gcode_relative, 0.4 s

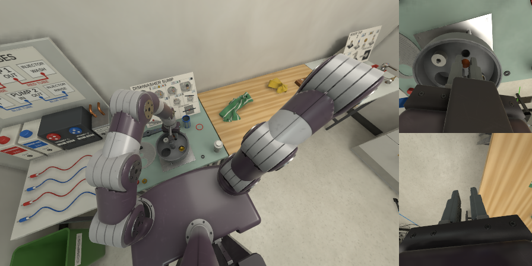R 149 -503 1085, 0 0 -100, 95 31 0, 22. L 437 -24 967, 0 -1 -100, -40 -92 0, 16. Base. Camera 4 -27 1689, 47 -18 -86, -36 -93 0

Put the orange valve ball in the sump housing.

T2 G91 G1 X-0.1 Y1.0 Z-10.1 A0.0 B0.0 C0.0 S0.3
